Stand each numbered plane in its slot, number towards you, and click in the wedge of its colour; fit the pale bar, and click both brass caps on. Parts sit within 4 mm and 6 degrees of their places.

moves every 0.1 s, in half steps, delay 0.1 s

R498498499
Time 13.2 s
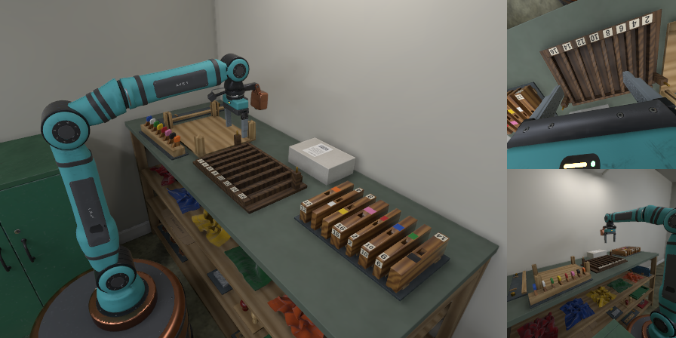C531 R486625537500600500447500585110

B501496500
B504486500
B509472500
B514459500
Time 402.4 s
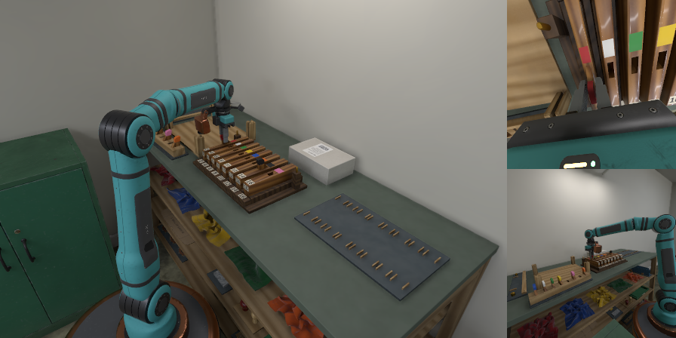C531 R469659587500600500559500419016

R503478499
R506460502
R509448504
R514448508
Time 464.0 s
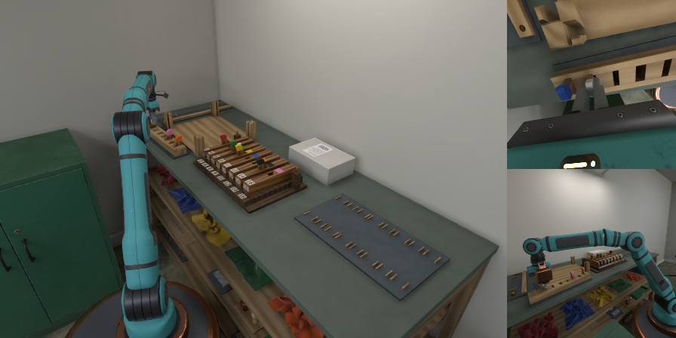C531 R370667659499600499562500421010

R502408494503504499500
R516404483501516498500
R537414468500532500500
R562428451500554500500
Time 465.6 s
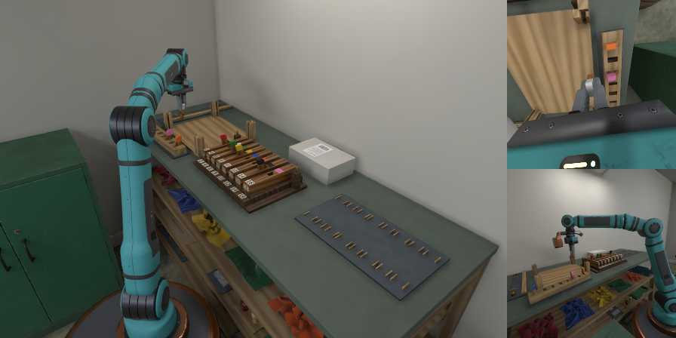C531 R421635620499600500423499436010

R598478422501586498500
R596478422500586500500
R598478422498584499500
R596478423498586499500
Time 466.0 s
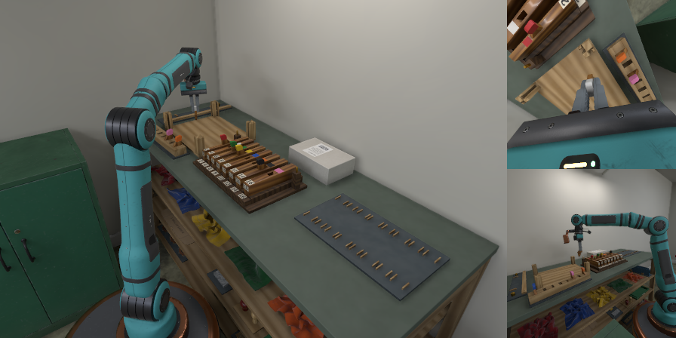C531 R438632607499600500401499484010

R598478424499586497500
R598482424501586498500
R598488422501584498500
R598502422500584500500
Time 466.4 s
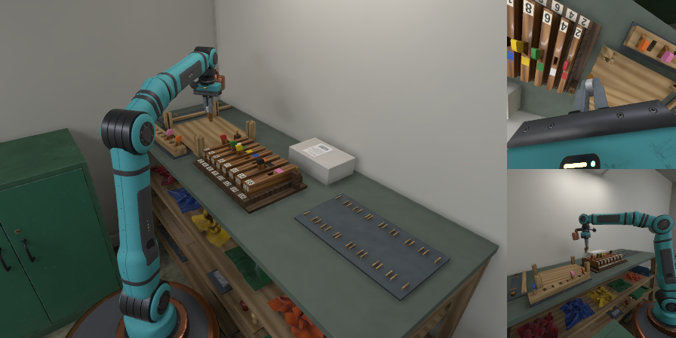C531 R455629594499600500407499536010

R595522425498582499500
R581552437498570499500
R562574451499554497500
R537576470499534497500
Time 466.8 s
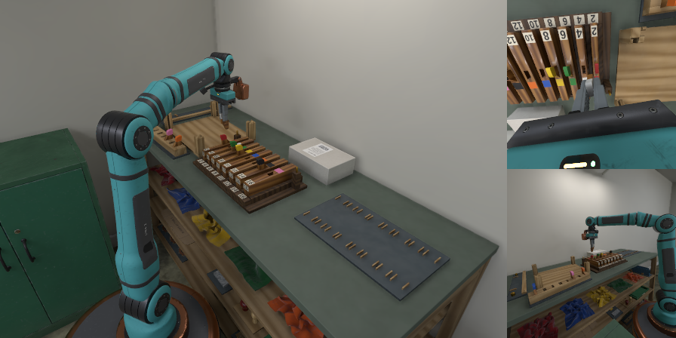C531 R471634582499600500434499575010

R518562484
R505534493
hold
R499500497
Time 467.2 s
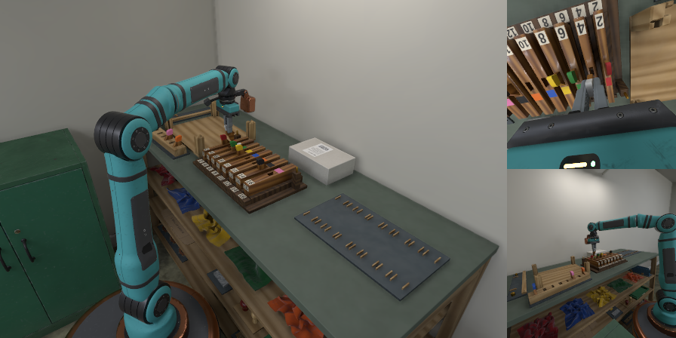C531 R475644579500600500442500582010

hold
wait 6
R500516496
R500534496500502500500
R500548496
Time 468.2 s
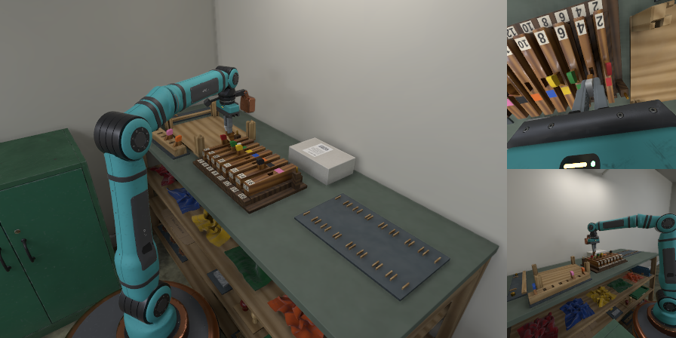C531 R475645579500600500442500581010

R499550497
R499546497
R499540497
R499530497
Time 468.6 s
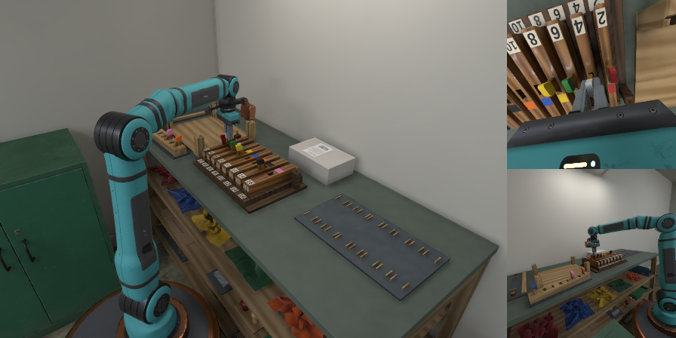C531 R475654579500600500443500582010

R499520497
R499510497
R499502497
hold
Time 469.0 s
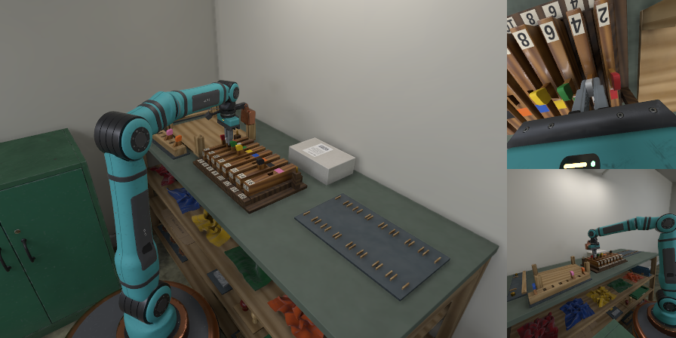C531 R475659579500600500443500582010

hold
R499500497500500500510
R499500497500500500507
hold
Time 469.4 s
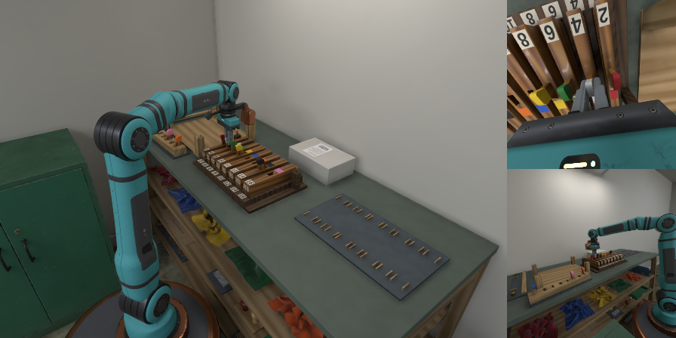C531 R475659579500600500443500582017

hold
R501486498
R503468499
R507452503
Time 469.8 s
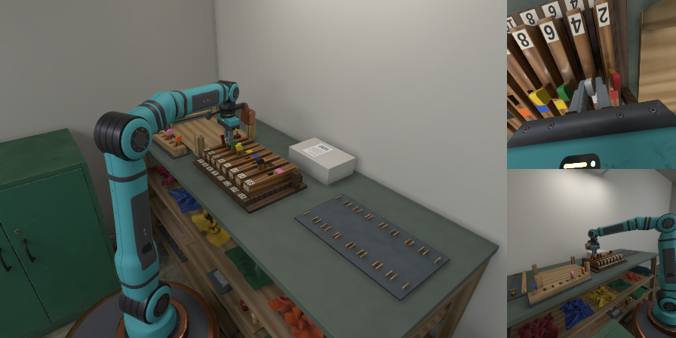C531 R475659579500600500443500582017

R512444507
R512454507
hold
R503488499
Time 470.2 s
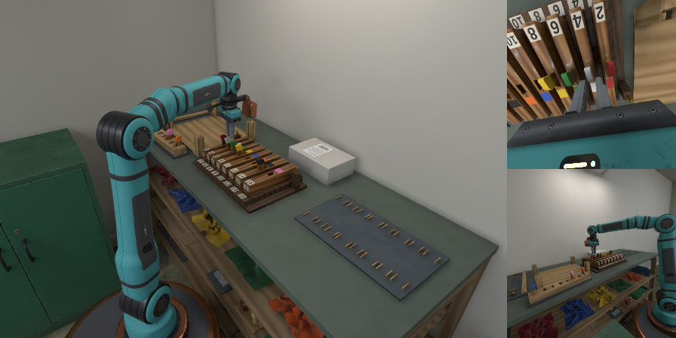C531 R477650581500600500443500582017

hold
R501498498500500500484
R499498497
hold
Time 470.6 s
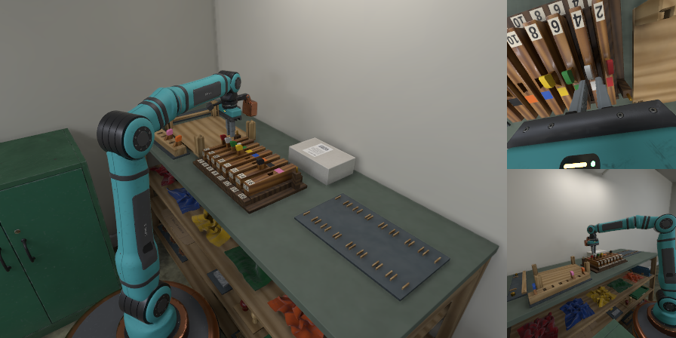C531 R477649581500600500443500582007

hold
R499502497
R501512498
R501520498
R499524497
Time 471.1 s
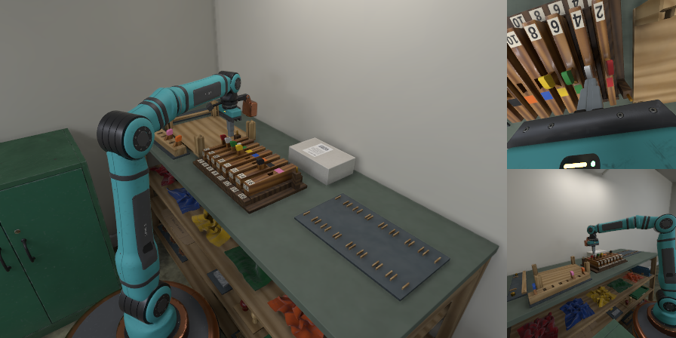C531 R477650581500600500443500582000

R499524497
R497528497
R499530497
hold
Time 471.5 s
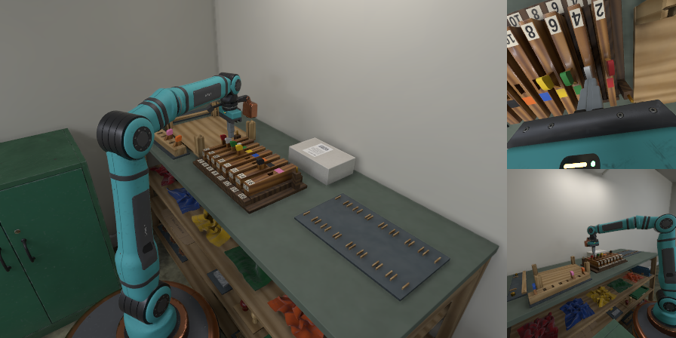C531 R477651581500600501443500582000

hold
R499514497
R497494497
R496464498
R490432502501500498527
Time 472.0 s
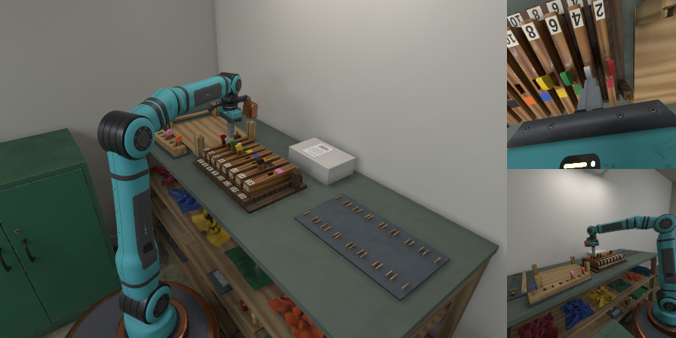C531 R477651581499600500443500582000

R465420520
R439434541
R412460563500498500500
R399478574
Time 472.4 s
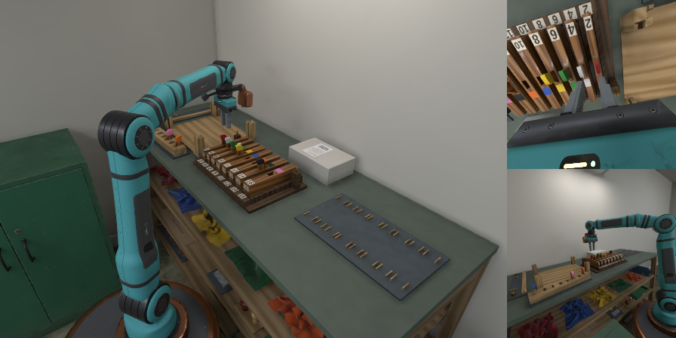C531 R470639586500600500443500582027

R393492578
R392498580
R392504580
R392504580
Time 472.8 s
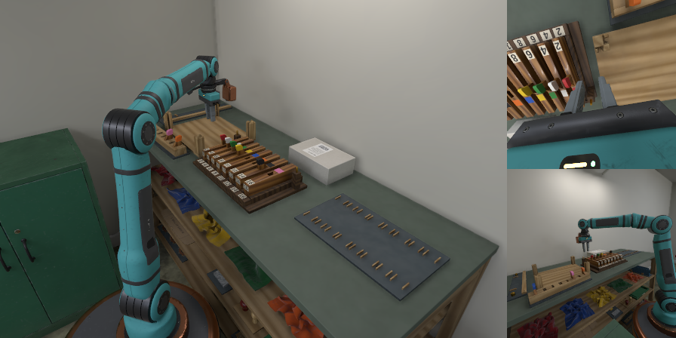C531 R452638600501600500442501582027

R391508577
R391508577
R391510577
R392508580501498503500
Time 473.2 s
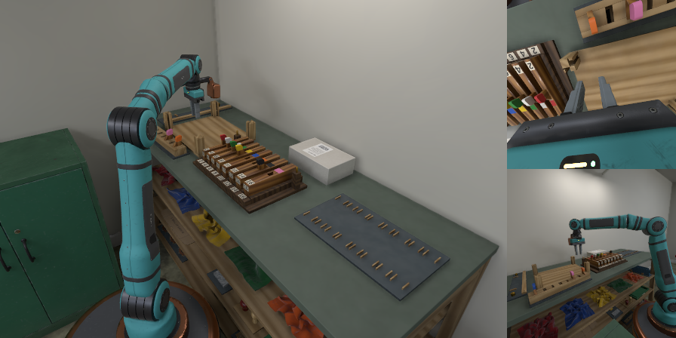C531 R433640614501600500442501582027

R392508580
R392508580
R391508577
R393508578
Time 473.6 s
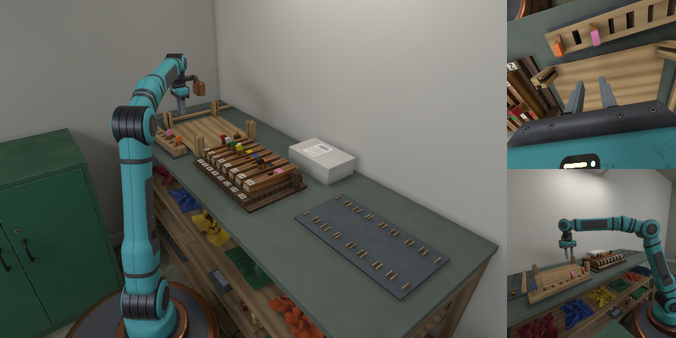C531 R414642629500600500441500581027

R393508578
R392510580
R390510579
R391512577
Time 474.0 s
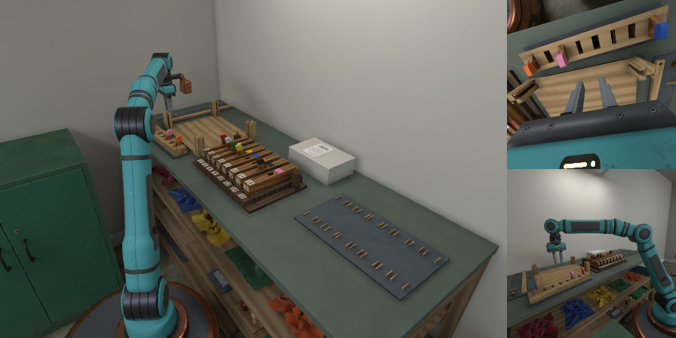C531 R395644643500600500441500581027

R393512578
R394516576
R396522575
R403528570
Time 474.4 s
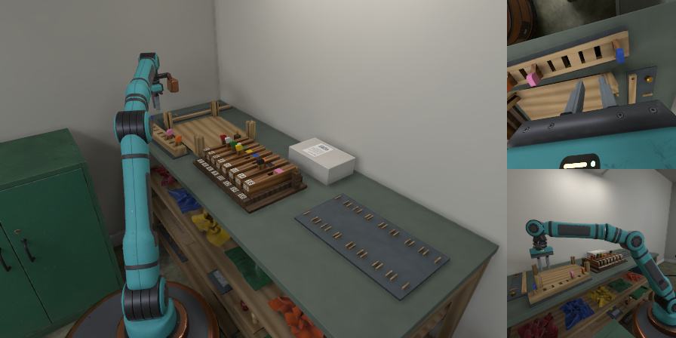C531 R376647658500600500441500581027

R425530553
R453530534
R479518513
R493506501
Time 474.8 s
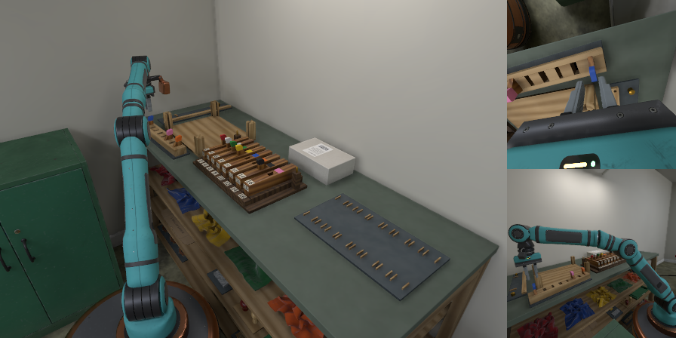C531 R363653667500600500441500581027

R498500499500498500500
R499498497
hold
hold
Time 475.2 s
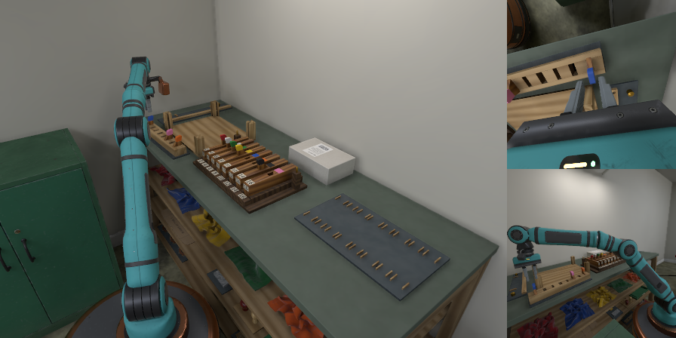C531 R363653667500600500441500581027

hold
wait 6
R501518498
R501540498502500501500
R501554498
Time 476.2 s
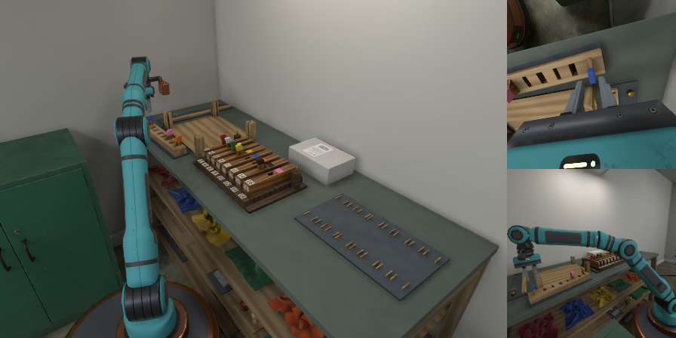C531 R363654667500600500441500581027

R499552497
R499544497
R499540497
R500530496
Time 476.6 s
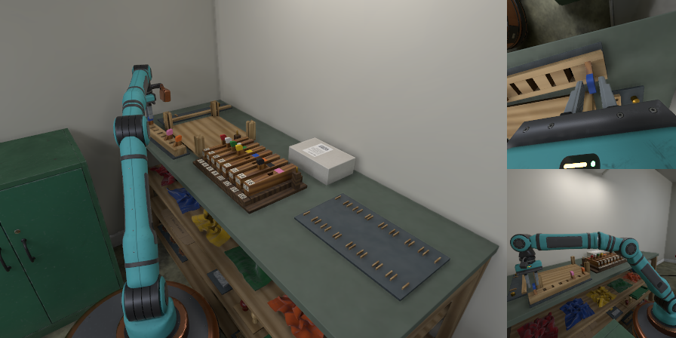C531 R363664668499600500441499581027

R500520496
R499510497
hold
hold
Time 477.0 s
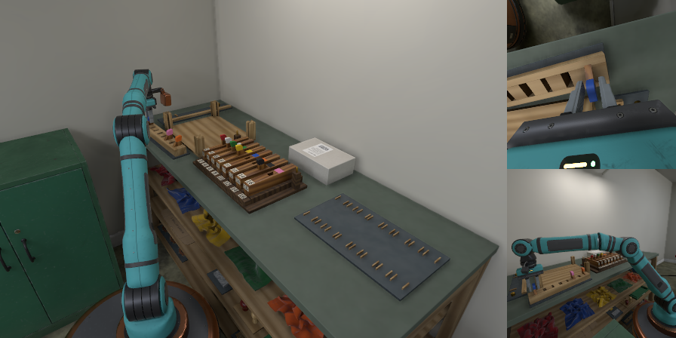C531 R363668667499600500441499581027

R501496498500500500473
hold
hold
hold
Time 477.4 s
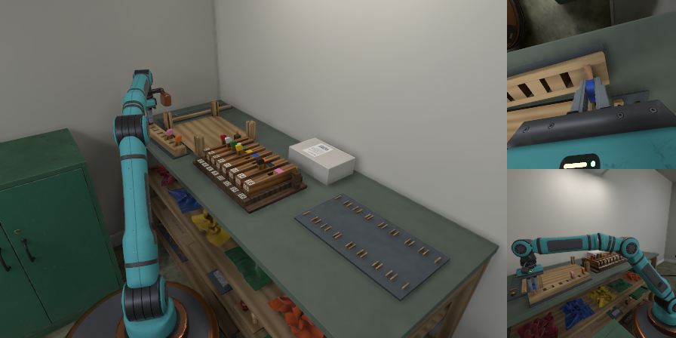C531 R363669668499600500441499581013

hold
hold
R499480497
R499458497
R500426496
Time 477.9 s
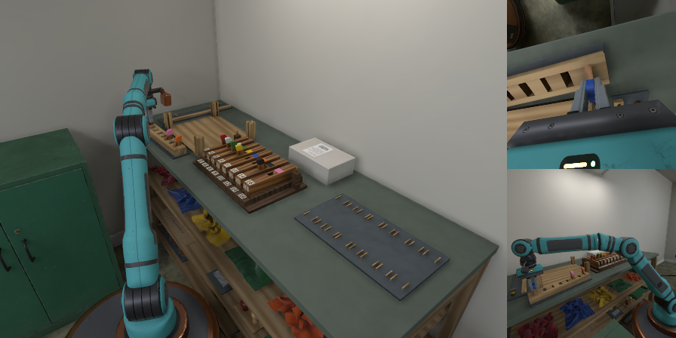C531 R363668668500600500441500580013

R503406493500498500500
R521402476500484500500
R544414458500470500500
R571430435500452500500
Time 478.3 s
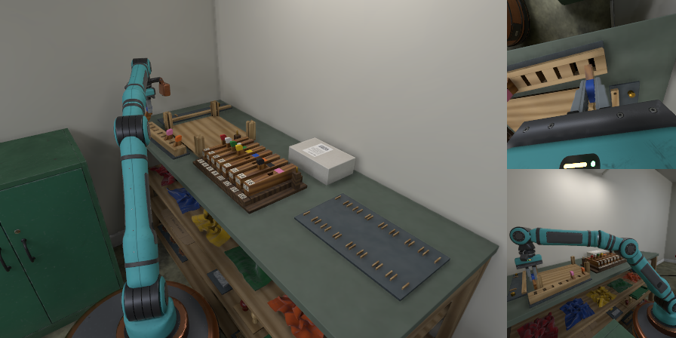C531 R365653666500600500437500577013

R586444419500442500500
R597458411500434500500
R600466408500430500500
R601472406501430498500
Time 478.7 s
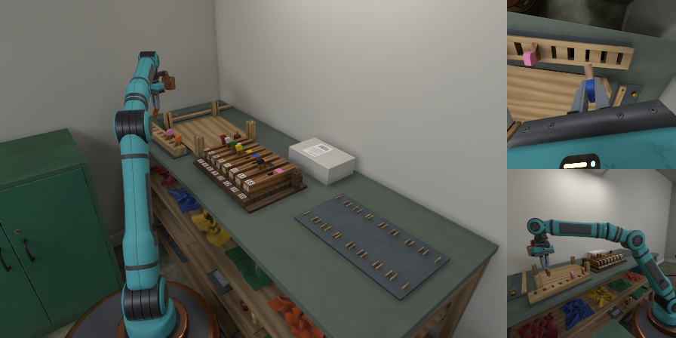C531 R380644652499600500414499550013

R603476407501428498500
R604478405501430498500
R604480405500428500500
R604480405500430500500
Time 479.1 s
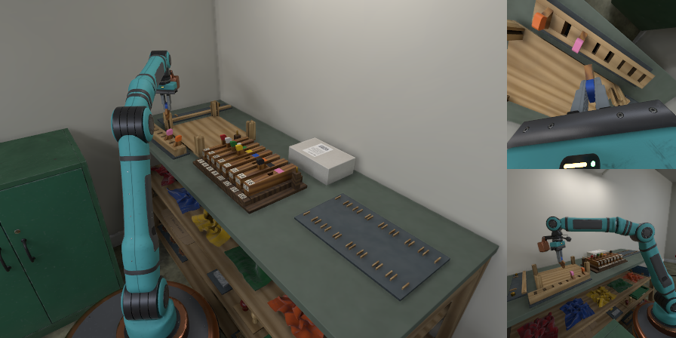C531 R399640636500600500400500509013

R602482404500428500500
R604482405500428500500
R604482405500428500500
R603482407501430498500
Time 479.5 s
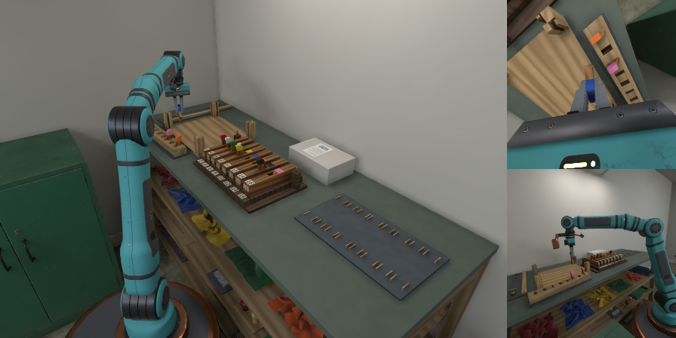C531 R417637620499600500406499466013

R603482407501430498500
R604482405501428498500
R604482405498428499500
R604482405498428499500
